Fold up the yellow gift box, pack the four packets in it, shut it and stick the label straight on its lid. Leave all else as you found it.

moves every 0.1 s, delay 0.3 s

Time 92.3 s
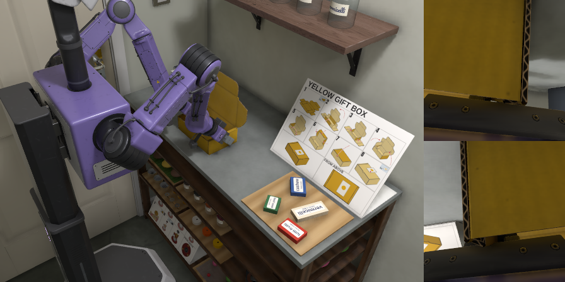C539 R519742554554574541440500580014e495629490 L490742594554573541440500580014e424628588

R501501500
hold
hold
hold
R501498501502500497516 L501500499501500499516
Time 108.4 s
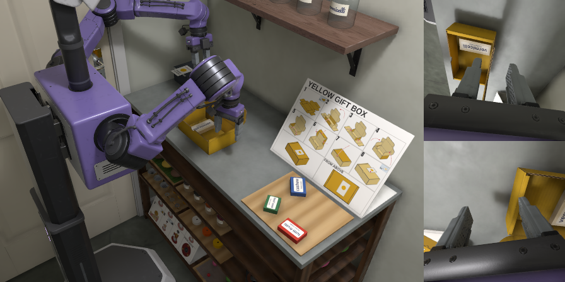C539 R518722534500600501417500555073e502625465 L492694607509597479579506561040e403639614

R560505457499486500500
R561506458500486499500
R561506459500486499500e511525477
R561506459500486499500e510525481
R561506459499486500500e510526486
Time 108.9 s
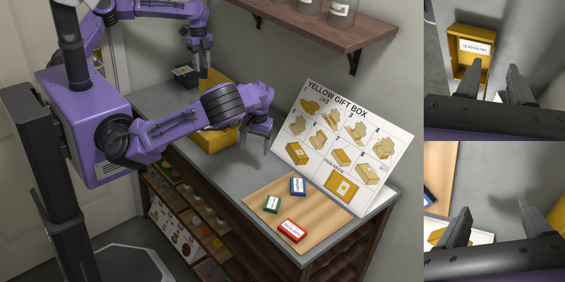C539 R541723515499600500407499537073e508632447 L492694607509597479579506561040e403639614

R560505460499486499500
R552505465499488499500
R542504472500491499500
R527502482500494499500
hold
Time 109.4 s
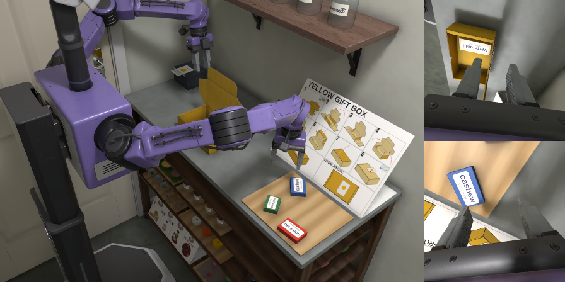C539 R566726499499600500402499518073e513642440 L492694607509597479579506561040e403639614

hold
hold
R500500500500500500500
hold
hold
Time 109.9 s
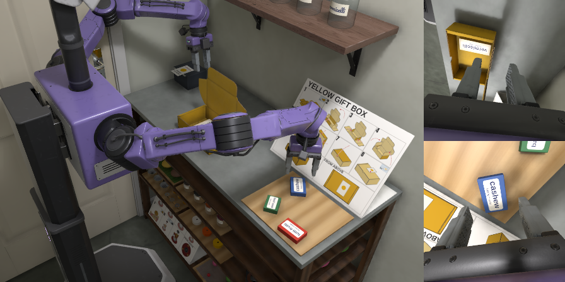C539 R575727493500600500401500511073e514646440 L492694607509597479579506561040e403639614

R501514500
R501528500
R501539500
R502540500
R501535500e506517505
R500527500
R500516500
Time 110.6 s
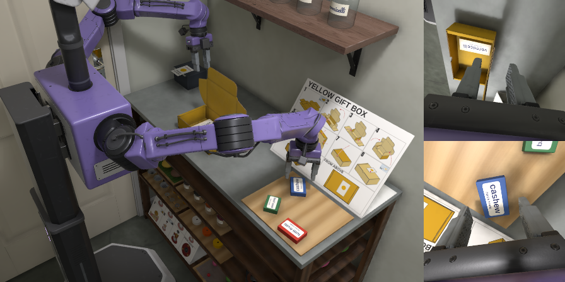C539 R575733492500600500401500511073e515649441 L492694607509597479579506561040e403639614

R499508500
hold
R500501500500501500497
R500500500
R500500500500500500497
